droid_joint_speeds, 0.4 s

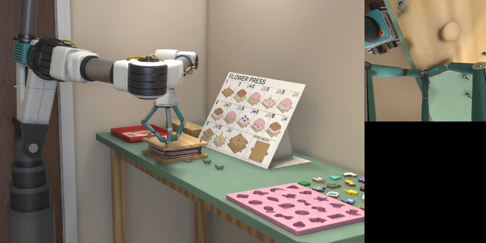R joints 86 75 -79 125 -92 92 -82, 391 -278 46, 0 0 -100, 67 -74 0, 10, tips 0 -11 166, 11 6 167, -9 5 167. Torso joints 259. Base. Camera -489 -1997 518, 47 86 -19, 88 -48 0

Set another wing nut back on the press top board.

[-0.02, 0.00, -0.01, 0.00, -0.02, -0.02, 0.00, 1.00, 0.000, 0.000, 0.000, 0.000, 0.000, 0.000, 0.000, 0.000, 0.000, 0.000, 0.000, 0.000, 0.000]
